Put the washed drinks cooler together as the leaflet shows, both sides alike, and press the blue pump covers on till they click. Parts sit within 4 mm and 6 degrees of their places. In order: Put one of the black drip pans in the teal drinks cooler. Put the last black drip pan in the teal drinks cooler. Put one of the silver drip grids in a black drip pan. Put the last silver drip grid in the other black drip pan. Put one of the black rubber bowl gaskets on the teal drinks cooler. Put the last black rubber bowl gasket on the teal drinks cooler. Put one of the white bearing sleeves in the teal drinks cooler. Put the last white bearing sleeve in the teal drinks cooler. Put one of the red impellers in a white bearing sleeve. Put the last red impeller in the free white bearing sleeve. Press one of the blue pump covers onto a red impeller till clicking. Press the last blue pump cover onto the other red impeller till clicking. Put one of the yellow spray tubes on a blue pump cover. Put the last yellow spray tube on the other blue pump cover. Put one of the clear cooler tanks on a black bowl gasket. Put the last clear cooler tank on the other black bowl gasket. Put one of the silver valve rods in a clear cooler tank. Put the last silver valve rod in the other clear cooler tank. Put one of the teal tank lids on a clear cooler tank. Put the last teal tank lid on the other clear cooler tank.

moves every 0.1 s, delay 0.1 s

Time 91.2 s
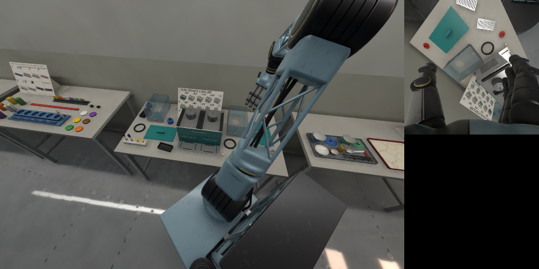C551 R592635433500600500421499438152t500408676i530590678m500590678r470590678e560516333

hold
R500498500
R500494500e500494500
R500488500e500487500
R500482500e500481500
R500477500e500479499
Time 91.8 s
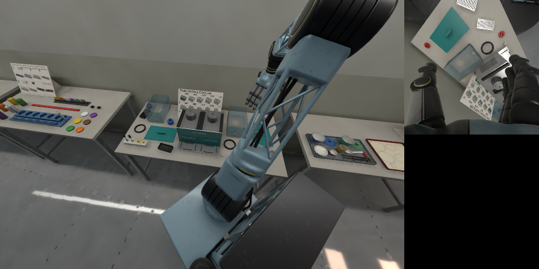C551 R592634433500600500421500438152t500408676i530590678m500590678r470590678e560517333

R500473500e498478498
R500475499e499479499
R499478500e500479500
R500480500e500479500
R500480500e500479500
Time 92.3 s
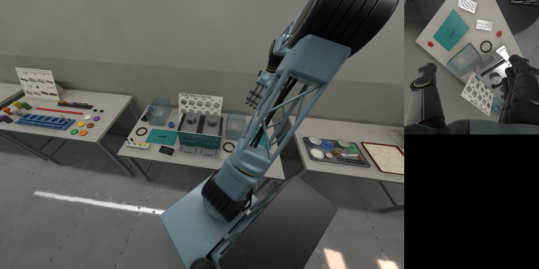C551 R592633433500600500421500438152t500408676i530590678m500590678r470590678e560517333

R500479500e500479500
R500478500e500479500
R500481500e500480500
R500481500e500480500
R500479499e500479500
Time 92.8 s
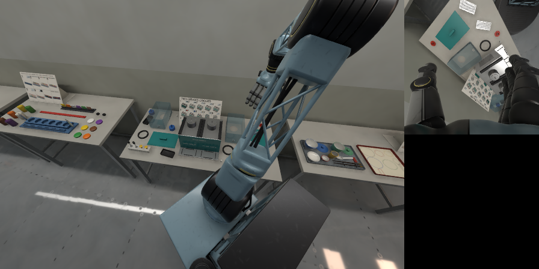C551 R592633433500600500421499438152t500408676i530590678m500590678r470590678e560517333

R500478500e500478500
R499479500e500479500
R500480500e500480500
R500481500e500480500
R500483500e501480501
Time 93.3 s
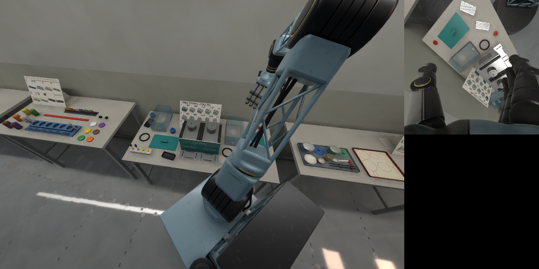C551 R592633433500600500421499438152t500408676i530590678m500590678r470590678e560517333

R500489500e502484502
R500495500
hold
hold
hold
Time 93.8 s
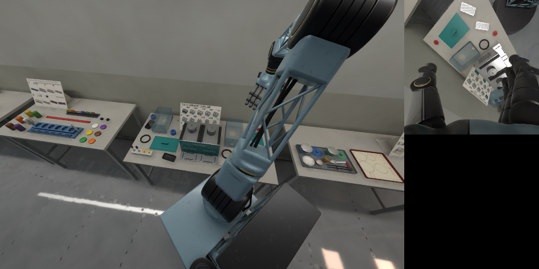C551 R592635433500600499421499438152t500408676i530590678m500590678r470590678e560516333

hold
hold
B500500507
B500500520
R498500500 B500500535
B500500548
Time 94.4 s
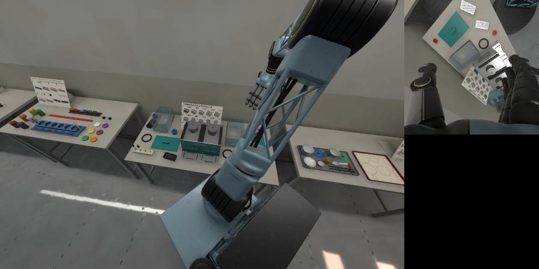C551 R592635433499600500421499438152t500408676i530590678m500590678r470590678e560516333

R498499500 B500500558
B500500564
R499499500 B500500567
R499500500 B500500565
B500500559
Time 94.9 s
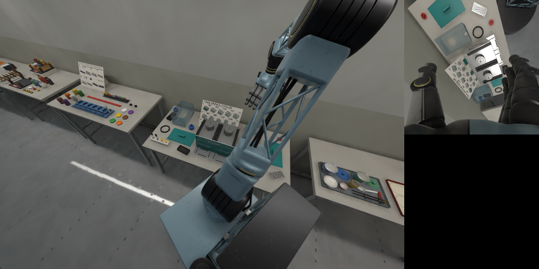C551 R591635433500600500421499438152t500408676i530590678m500590678r470590678e560516333

B500500550
B500500538
R501500500 B500500523
R502500499 B501500509
B506500501
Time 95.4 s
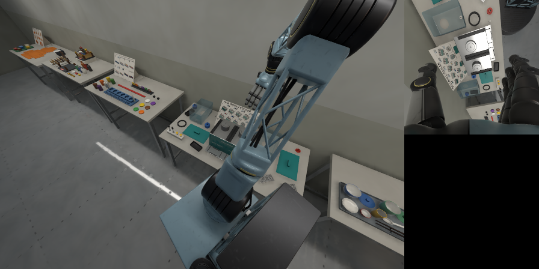C551 R591635433500600499421500438152t500408676i530590678m500590678r470590678e560516333

B515500499
B525500499
R498500502 B535500499
B543500499
B550500500
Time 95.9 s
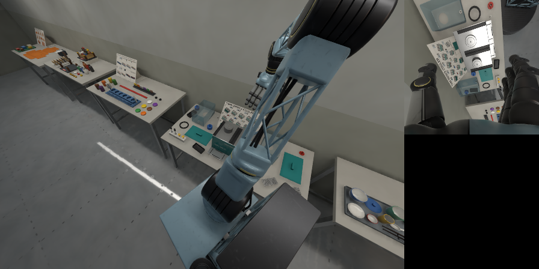C551 R591635433500600500421499438152t500408676i530590678m500590678r470590678e560516333

B556500500
B562500500
B566500500
B568500500
B569500500
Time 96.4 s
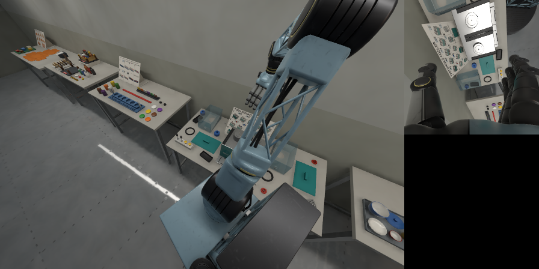C551 R592635433500600500421499438152t500408676i530590678m500590678r470590678e558516336

B569500500
B567500500
B563500500
B558500500
B552500499
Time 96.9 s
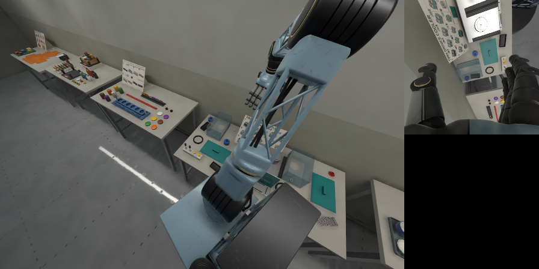C551 R592635433500600499421499438152t500408676i530590678m500590678r470590678e560516333

B545500499
B537500500
B527500500
B518500500
hold
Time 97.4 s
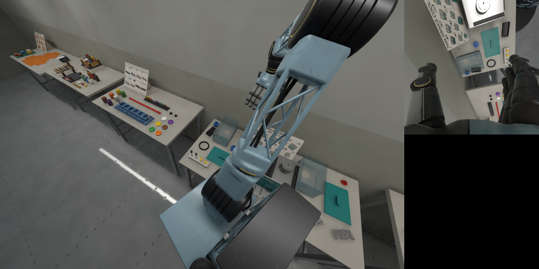C551 R592635433500600499421499438152t500408676i530590678m500590678r470590678e561516333

B502500497
B500500488
B500500478
R501500500 B500500468
B500500459
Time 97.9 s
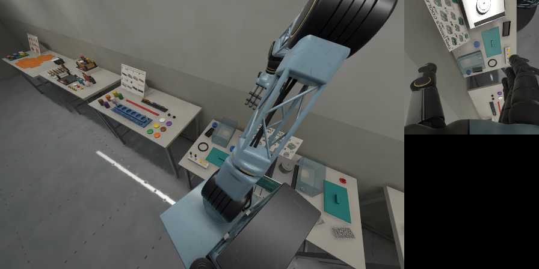C551 R592635433500600499421500438152t500408676i530590678m500590678r470590678e560516333

B499500450
B499500443
R501500500 B500500436
R501500500 B500500431
B500500428
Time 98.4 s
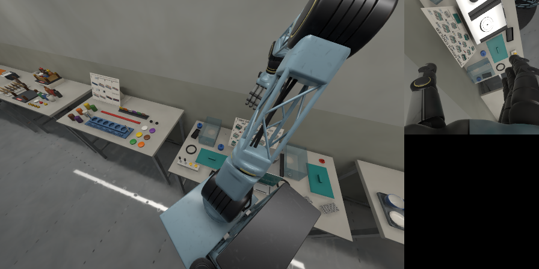C551 R592635433500600499421500438152t500408676i530590678m500590678r470590678e560516333

B500500426
B500500424
B500500424
B500500426
B500500430
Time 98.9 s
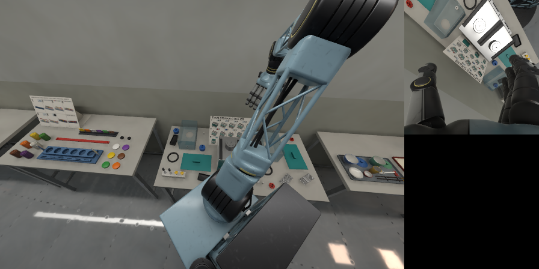C551 R592635433500600499421499438152t500408676i530590678m500590678r470590678e560516333

B500500434
B500500439
B500500446
B500500454
R499500500 B500500463
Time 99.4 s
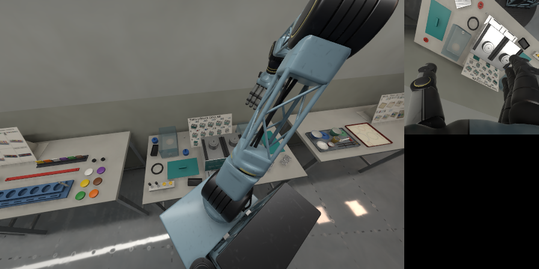C551 R592635433499600500421499438152t500408676i530590678m500590678r470590678e560516333

R498500500 B500500473
B500500483
R498499500 B500500492
hold
R499500500
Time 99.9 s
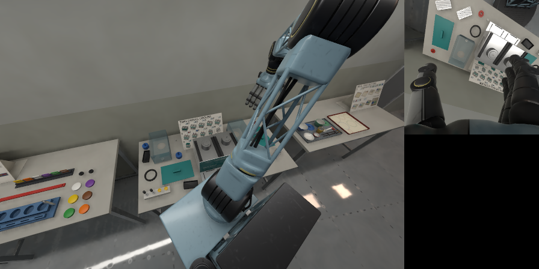C551 R592635433499600500421499438152t500408676i530590678m500590678r470590678e560516333

hold
hold
hold
R488510492500497500500t500503500i500497500m500497500r500497500
R476521484500494500500t500506500i500494500m500494500r500494500
R464529478500492500500t500509500i500491500m500491500r500491500
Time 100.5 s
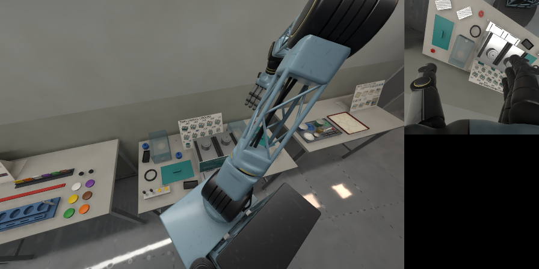C551 R588638431500600499423499436152t500409676i530588678m500588678r470588678e558515332

R458534474499491501500t500510500i500490500m500490500r500490500
R455537472499490501500t500510499i500490499m500490499r500490499
R456537472499490501500t500508499i500490499m500490499r500490499
R455537471499490501500t500507500i500490500m500490500r500490500
R455537471499489501500t500506500i500489500m500489500r500489500
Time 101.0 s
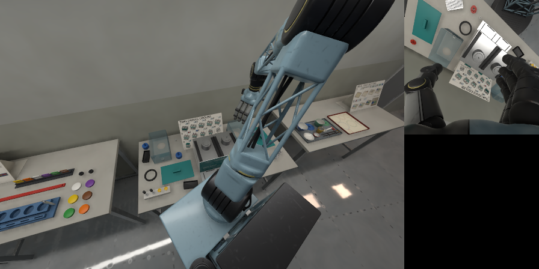C551 R568655418499600498434498425128t500422676i530573678m500573678r470573678e554513330

R456537472499489501500t500507500i500489500m500489500r500489500
R456537472499490501500t500508500i500488500m500488500r500488500
R455537471499490501500t500508499i500489500m500489500r500489500
R455537471499490501500t500509499i500488500m500488500r500488500
R455537472499490501500t500509500i500488500m500488500r500488500
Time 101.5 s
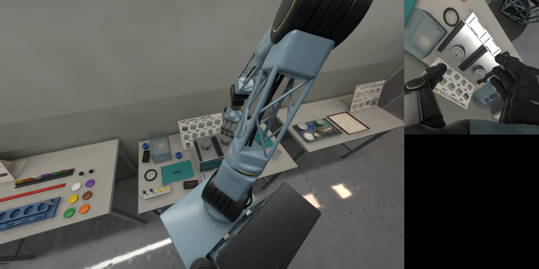C551 R544675403499600497451496413102t500432676i530557678m500557678r470557678e549514335

R455537472499489501500t500510500i500488500m500488500r500488500
R454536472499489501500t500510500i500489500m500489500r500489500e489513530
R455536471500490500500t500511500i500489500m500489500r500489500e493517533
R456536472500490501500t500510500i500488500m500488500r500488500e491521536
R457535473499490501500t500511500i500488500m500488500r500488500e484523538
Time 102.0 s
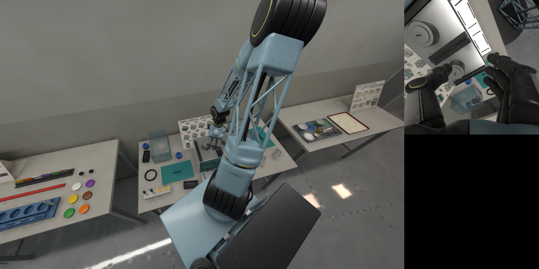C551 R519696387499600495469495405072t500445676i530540678m500540678r470540678e544520351

R460532475499491501500t500511500i500488500m500488500r500488500e477523537
R463530477499492500500t500512500i500488500m500488500r500488500e472523534
R467528479499492500500t500512500i500495500m500495500r500495500e469523532
R472527481499493501500t500512500i500495500m500495500r500495500e471524529
R476527483500494501500t500512500i500497500m500497500r500497500e480527529
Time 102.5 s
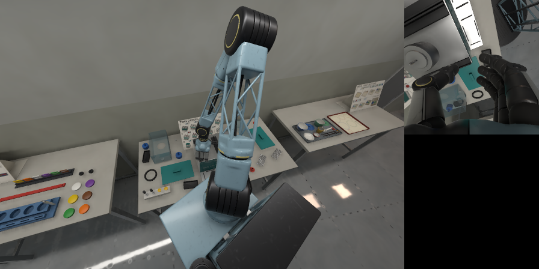C551 R498713374500600493485493401039t500461676i530523678m500523678r470523678e530533371

R476527483500494500500t500512500i500497500m500497500r500497500e486531529
R476530483500494500500t500503499e488538533
R476534484500494500500t500510496i500493498m500493498r500493498e487543534
R477537483500493501500t500502500i500499500m500499500r500499500e476545532
R479544482500493501500t500503501e463549530
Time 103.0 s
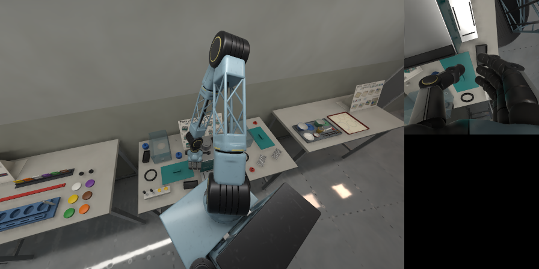C551 R485730365500600492497492400022t500474675i530519678m500519678r470519678e521552388

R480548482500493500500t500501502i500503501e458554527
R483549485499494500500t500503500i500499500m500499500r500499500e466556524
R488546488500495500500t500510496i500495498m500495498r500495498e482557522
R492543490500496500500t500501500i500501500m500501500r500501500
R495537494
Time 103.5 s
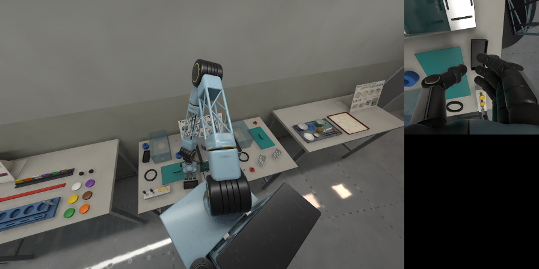C551 R475755356501600491509491401015t500479675i530518678m500517677r470517677e502581402

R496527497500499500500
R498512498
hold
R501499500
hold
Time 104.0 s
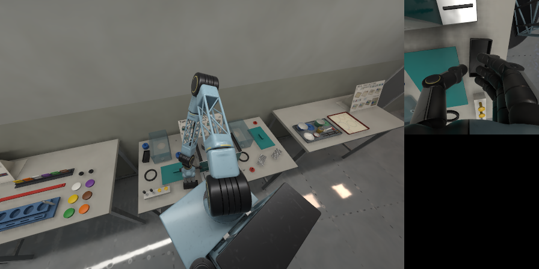C551 R474767354501600491511491401018t500479676i530520678m500519678r470519678e501595406

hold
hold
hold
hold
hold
